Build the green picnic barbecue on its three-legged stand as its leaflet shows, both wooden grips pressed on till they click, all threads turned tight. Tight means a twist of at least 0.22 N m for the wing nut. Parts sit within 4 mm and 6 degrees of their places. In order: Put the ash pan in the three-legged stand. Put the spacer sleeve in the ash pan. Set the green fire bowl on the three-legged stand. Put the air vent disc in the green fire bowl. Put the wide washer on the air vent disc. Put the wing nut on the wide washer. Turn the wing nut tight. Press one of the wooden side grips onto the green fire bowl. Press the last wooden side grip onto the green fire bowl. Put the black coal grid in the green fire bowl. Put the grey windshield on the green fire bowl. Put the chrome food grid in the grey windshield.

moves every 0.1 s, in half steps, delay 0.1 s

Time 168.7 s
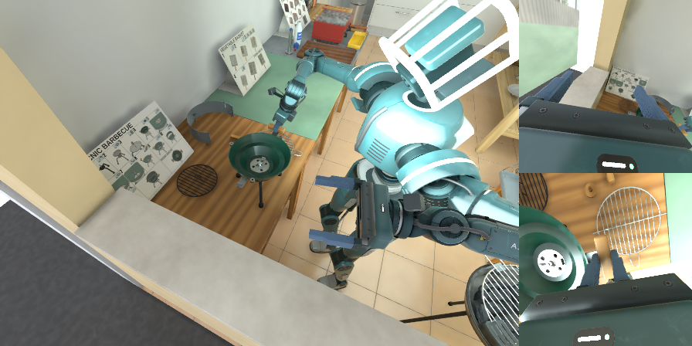C552 R520683453475596513545500589021e559639516 L527603311403507522522499598110e652603279

R500512500
hold
hold
hold
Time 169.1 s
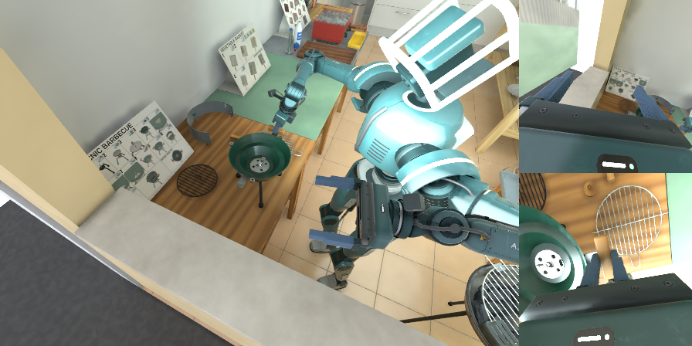C552 R520685453475596513545500589021e559640517 L527603311403507522522499598110e652603279

R500508500
R500516500
R500522498
R500528498
hold
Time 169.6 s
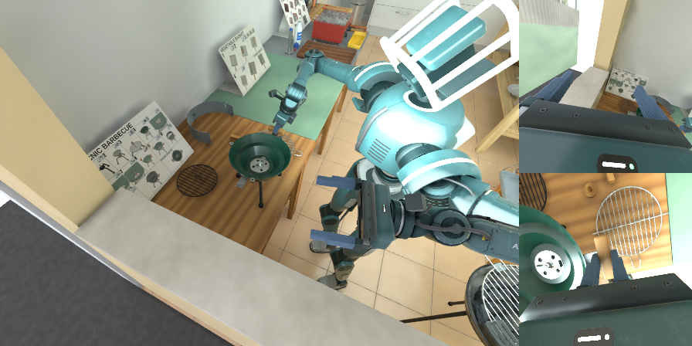C552 R520685453474596513545500589021e559640517 L527603311403507522522499598110e652603279

hold
R500526498498498496500
hold
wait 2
R498518496
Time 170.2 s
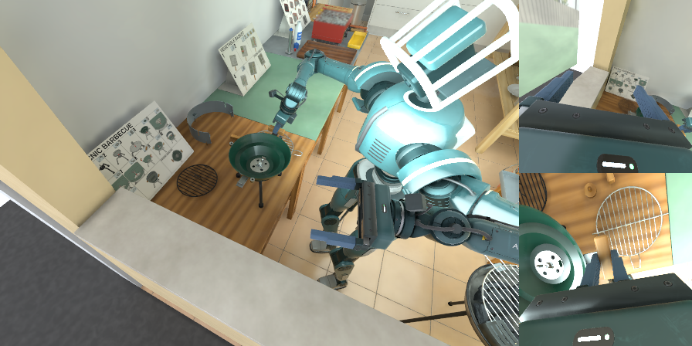C552 R520686454474596513545500589021e559641517 L527603311403507522522499598110e652603278

R500508496e498494500
R500500496
R500492498
R500490498
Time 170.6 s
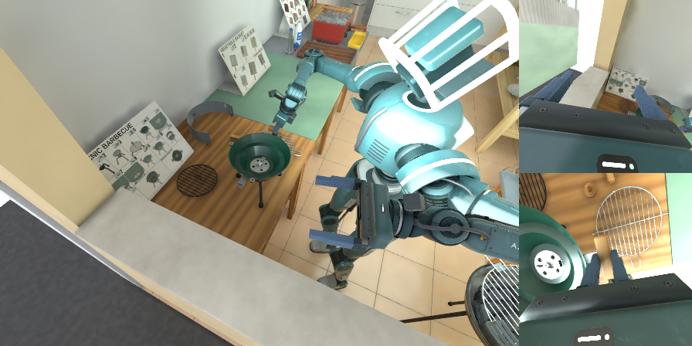C552 R520685453474596513545500589021e559640517 L527603311403507522522499598110e652603279

hold
hold
hold
R500498498
R500500498498498500511
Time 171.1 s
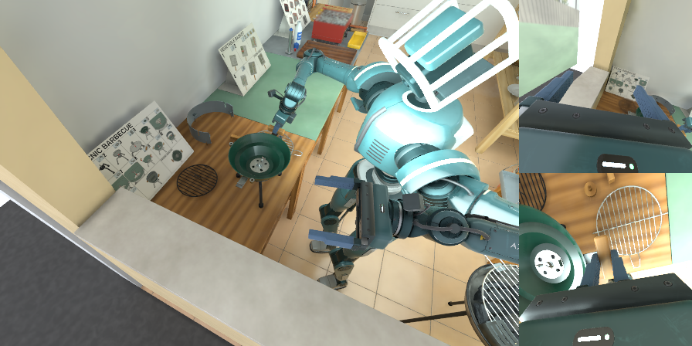C552 R519685453475596513545499589021e559639516 L527603311403507521521499598110e652603279

hold
hold
hold
hold
hold
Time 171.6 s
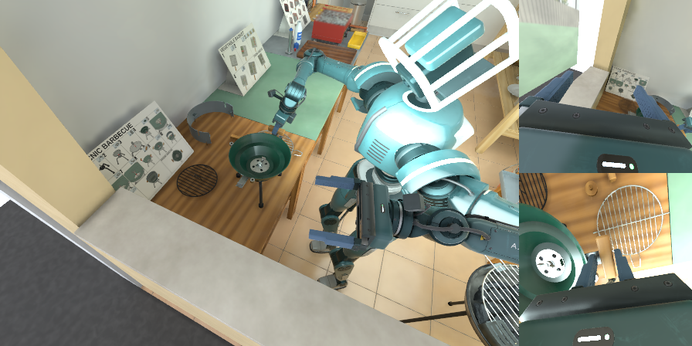C552 R519685453475596512544500590032e559639517 L527603311403507522522499598110e652603279

hold
R502478500
R502454502
R485444519502500502500
R460450540502498502503
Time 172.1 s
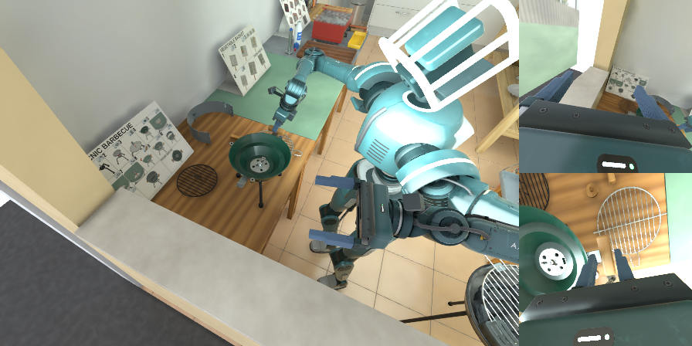C552 R520680453475596512544500590032e559638517 L527603311403507522522499598110e652603279

R436460558502498504500
R426470570502498504504
R422496571502496506500
R424524570504496506500
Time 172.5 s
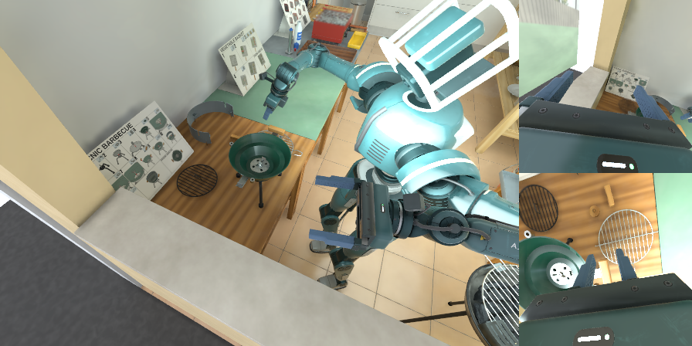C552 R508672464473595513543500590038e562634519 L527603311403507522522499598110e652603279

R434558560504496506500
R445582551504496506500
R455596541504496506500
R460598538504496506503
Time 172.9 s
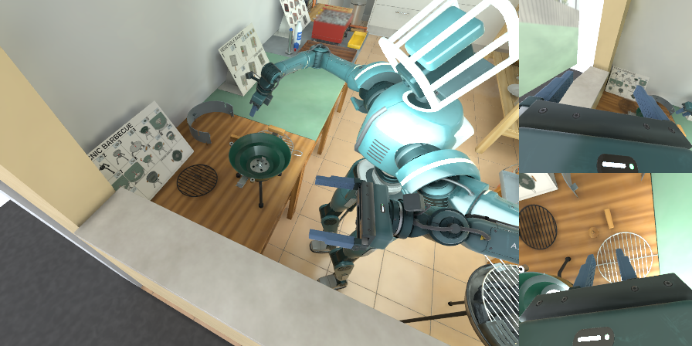C552 R493682477469594514540500592038e565637521 L527603311403507522522499598110e652603279

R460600536e498520496
R460600536502498506500
R460598534504496506500
R464596532504496506500
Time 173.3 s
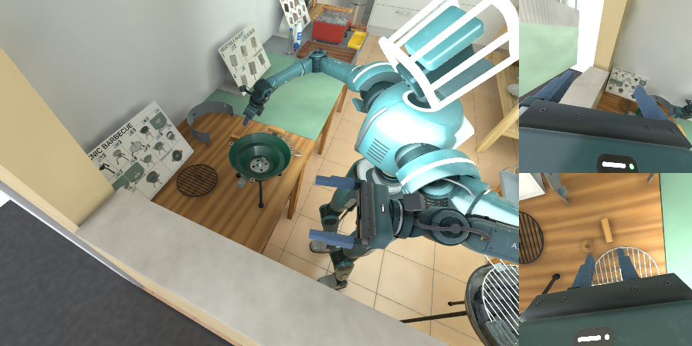C552 R484702485465593515539500592041e565642520 L527603311403507521522499598110e652603279

R470576524
R481556517502498502500
R490530507500498502500
hold
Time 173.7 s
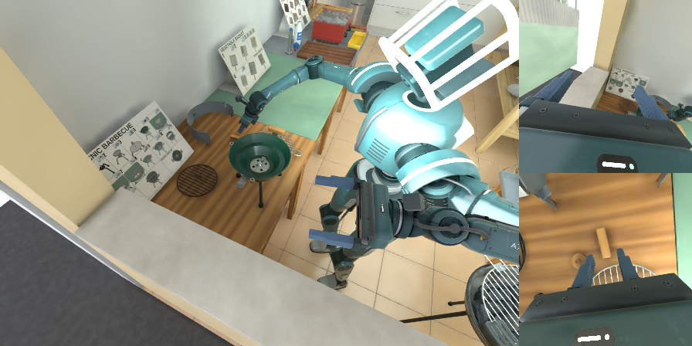C552 R478718490463591515537499593041e562648517 L527603311403507522522499598110e652603279

hold
hold
hold
R490524499
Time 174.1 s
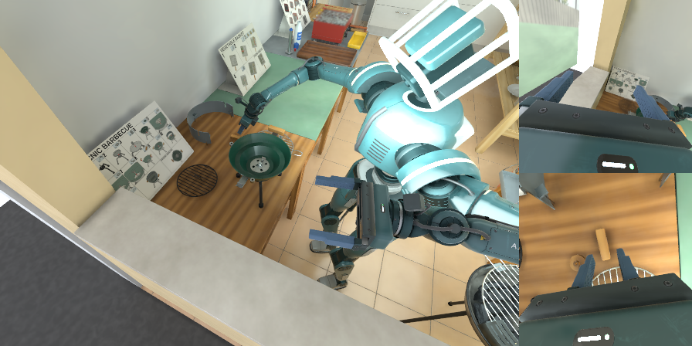C552 R478719491462591515537500593041e562648517 L527603311403507522522499598110e652603279

R478546501500498500500
R474560500
R474558502
R478550505
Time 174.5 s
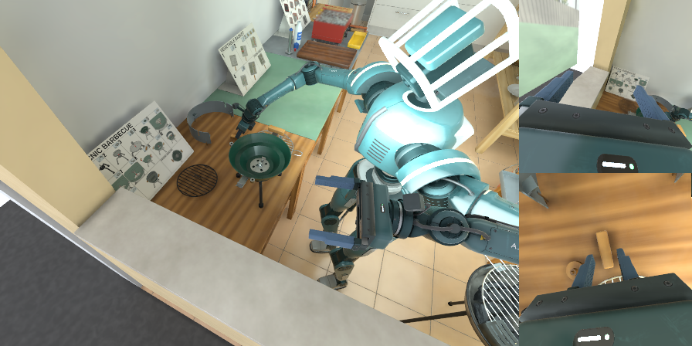C552 R473729491462591515536500593041e559652513 L527603311403507522522499598110e652603279

R484538505
R492520504
R498506502502498500500
hold
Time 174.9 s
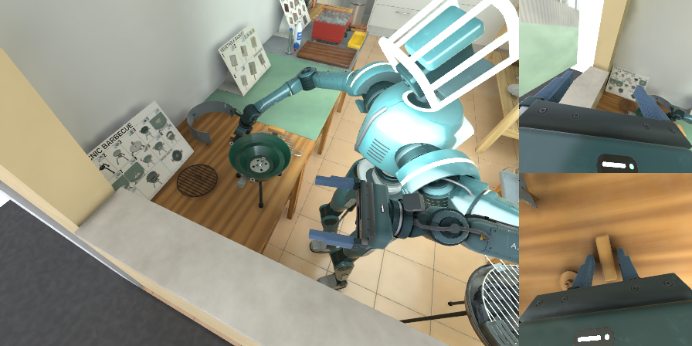C552 R470736492462591515536500593041e556656509 L527603311403507522522499598110e652603279

hold
hold
R500500500500500502460
hold
hold
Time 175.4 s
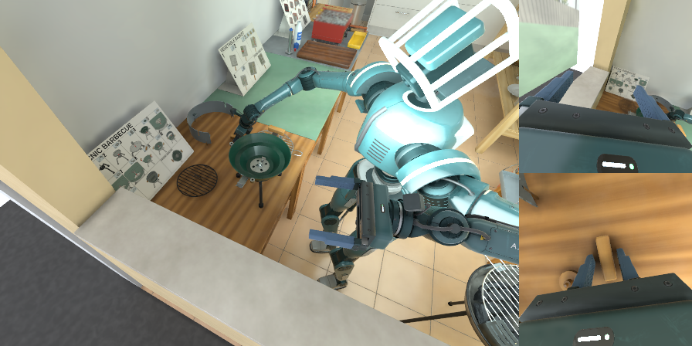C552 R470736492461591515535500594041e556656509 L527603311403507522522499598110e652603279

hold
hold
hold
hold
hold
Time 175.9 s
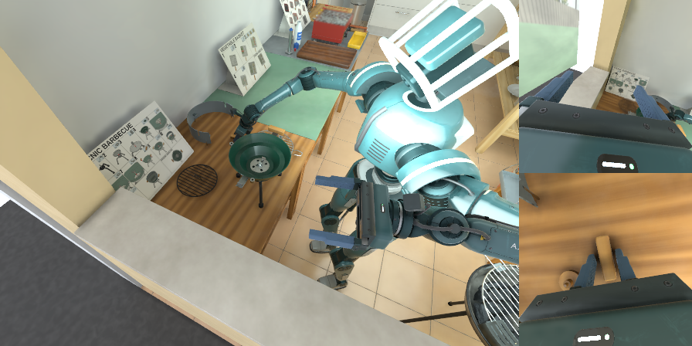C552 R470736492461591515535500594031e556656509 L527603311403507522522499598110e652603279

hold
hold
hold
hold
R500474496
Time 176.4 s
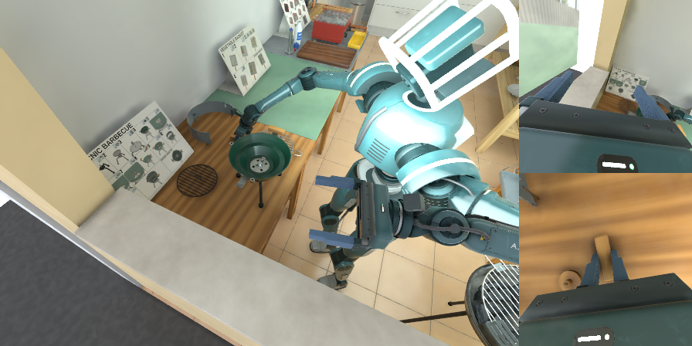C552 R470736492461591515535500594021e556656509 L527603311403507522522499598110e652603279

R499450488
R494430470500502500500
R491424447e484472497
R488420433498502498500e475472488
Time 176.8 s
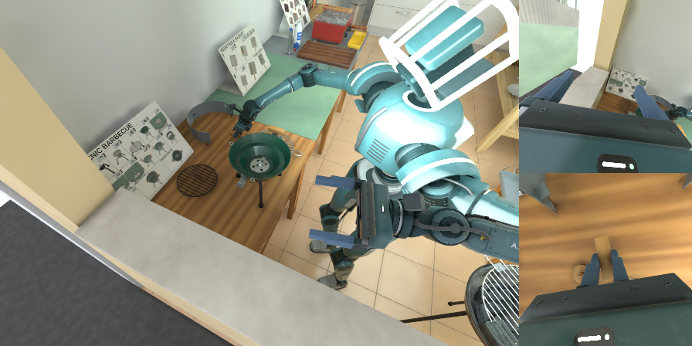C552 R470725487461591515536500593021e556653511 L527603311403507522522499598110e652603279

R488420427498502498500e471476482
R490418427
R490418427500502500500
R488420427
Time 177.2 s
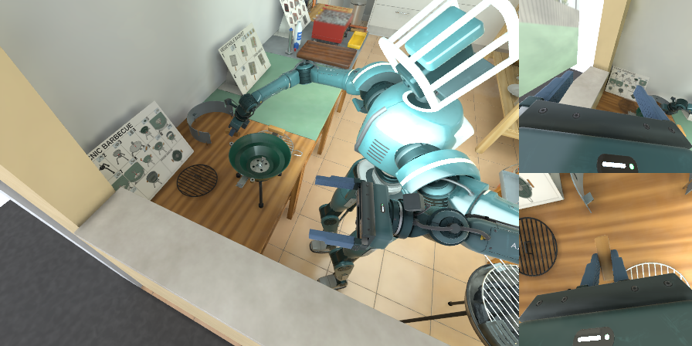C552 R468707472462591515536500593021e551648508 L527603311403507522522499598110e652603279

R488420425500502500500
R488418425
R488418427500502500500
R488420427
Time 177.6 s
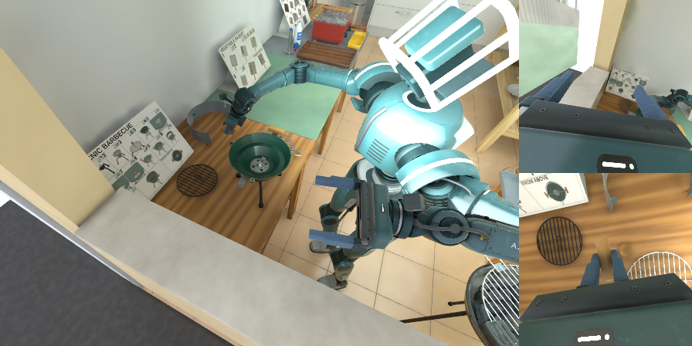C552 R465690457462591515537500593021e543643500 L527603311403507521521499598110e652603279

R490420427
R490420425500502500500
R493422423
R503434416498502500500
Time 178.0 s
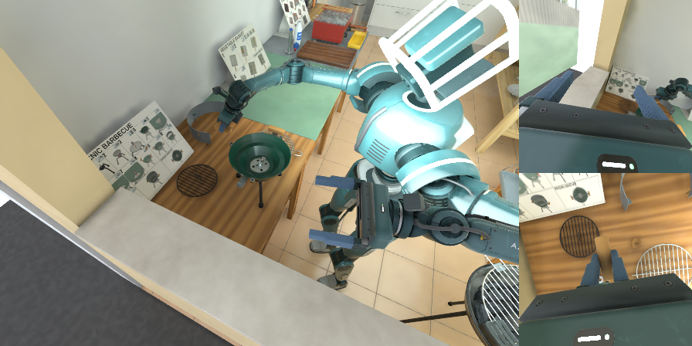C552 R463673441462591516539500592021e535636489 L527603311403507521521499598110e652603279

R514448409498502500500
R528470404500502500500
R538490400
R548512405500502500500
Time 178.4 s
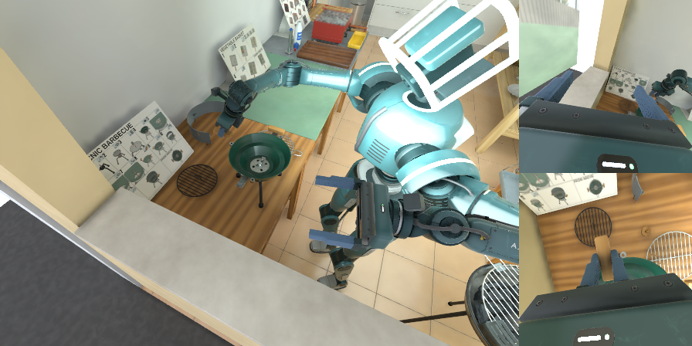C552 R467664422463591516540500592021e530631475 L527603311403507521521499598110e652603279

R554526409
R555534411
R557532411e494510442
R557532411500502500500e496492442
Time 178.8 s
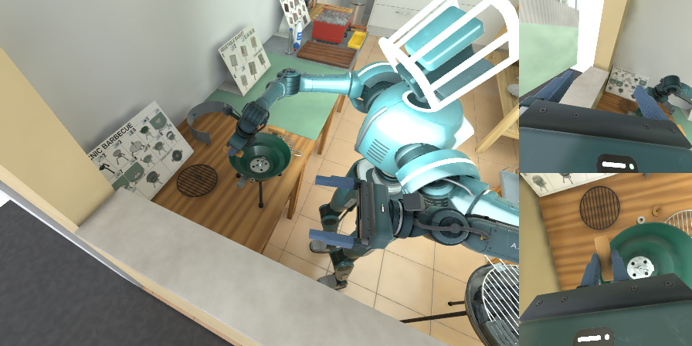C552 R479669402463591517541500591021e527633463 L527603311403507522522499598110e652603279

R557532411e498490436
R555532415498502500500
R553530419
R542524434
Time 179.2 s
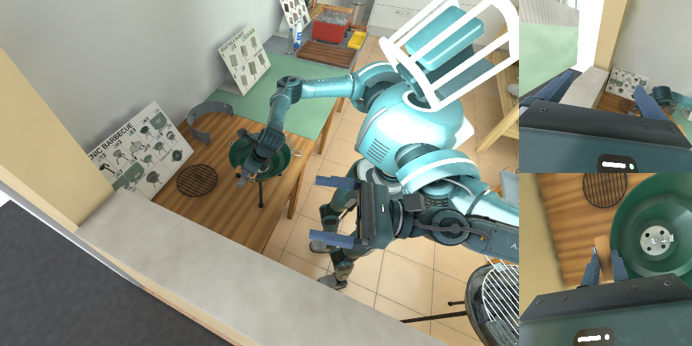C552 R491676384463591517542500591021e527633450 L527603311403507521521499598110e652603279

R529518454e505498456
R515510477
R504502492
hold
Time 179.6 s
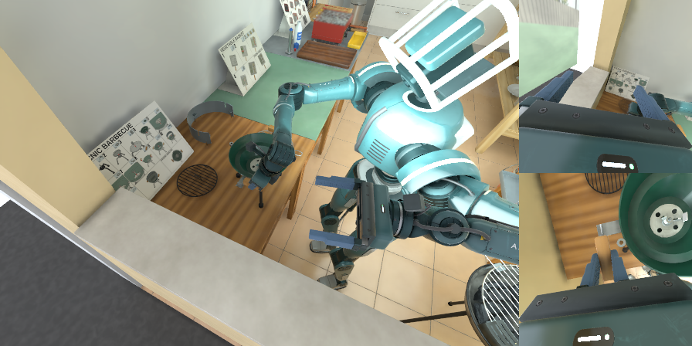C552 R497679376463591517542500591021e528633441 L527603311403507522522499598110e652603279

hold
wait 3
R483502509
R469504516
R461506520500502500500
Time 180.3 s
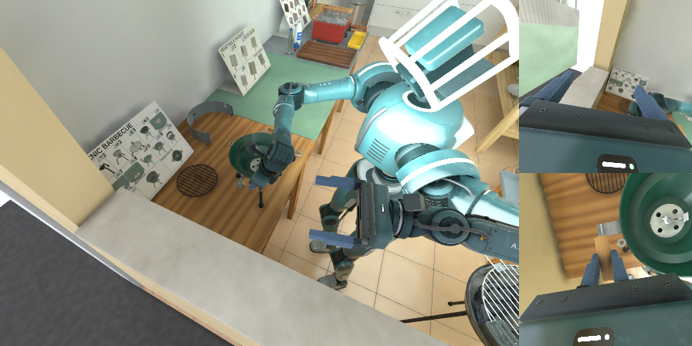C552 R495679376463591517542500591021e528633441 L527603311403507522522499598110e652603279

R459506522
R461506520
R465508518502500502500
R477512511
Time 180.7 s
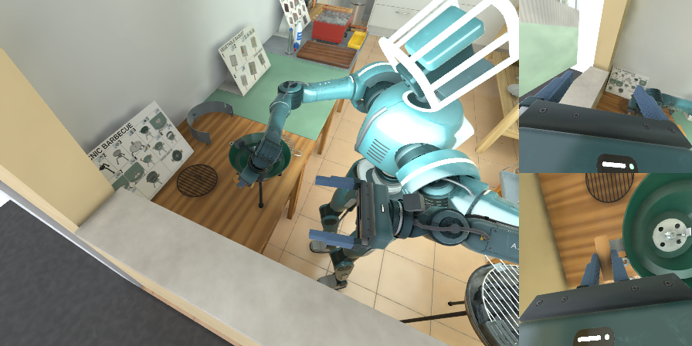C552 R487680380463591517543500590021e528634443 L527603311403507522522499598110e652603279

R490514503
R498514502
R500514500
R500514500
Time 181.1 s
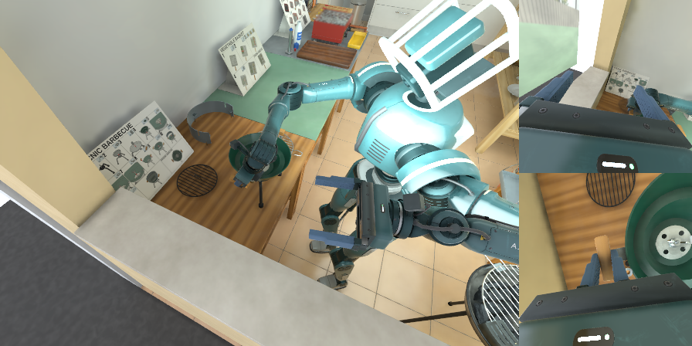C552 R484683382463591518543500590021e528635444 L527603311403507522522499598110e652603279

R500512500
hold
hold
hold
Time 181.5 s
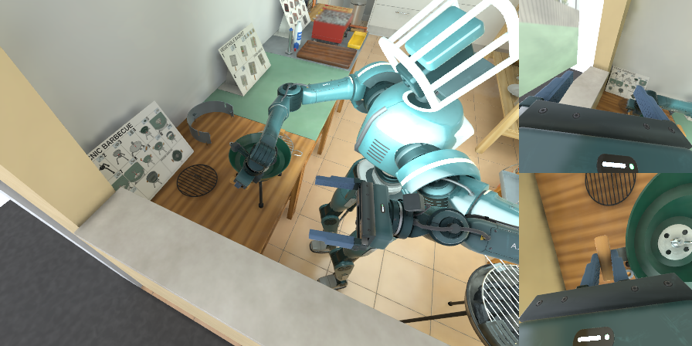C552 R484685382463591518543500590021e528636444 L527603311403507522522499598110e652603279

R500506500
R500514500
R500520500
R500526500500500498500
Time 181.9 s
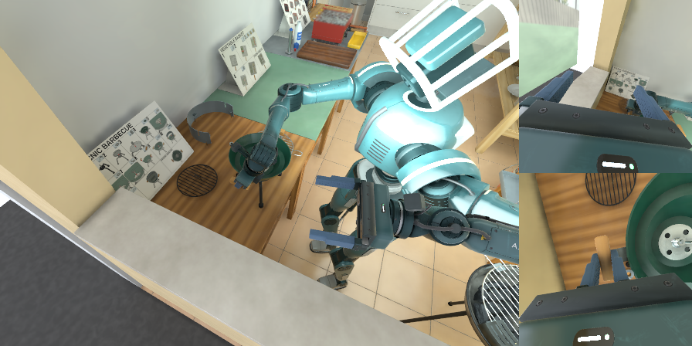C552 R484686382462591518543500590021e528636444 L527603311403507522522499598110e652603279

R502526502
R502524502
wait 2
R502516502
R502508502
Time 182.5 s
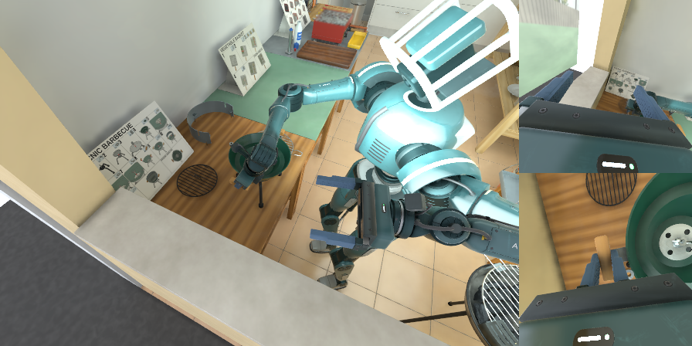C552 R484686382462591518543501590021e528636444 L527603311403507522522499598110e652603279

R502498502
R500492500
R500490500
hold
